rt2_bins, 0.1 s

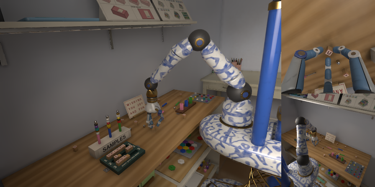R 449 219 38, 0 1 -100, 84 54 1, 31, tips 0 -23 147, 20 12 147, -20 12 147. Base. Camera -116 929 546, 64 -70 -32, -76 -65 -9

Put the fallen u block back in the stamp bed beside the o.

0 128 128 126 128 128 128 199 128 128 128 128 128 128 128 128 128 128 128 128
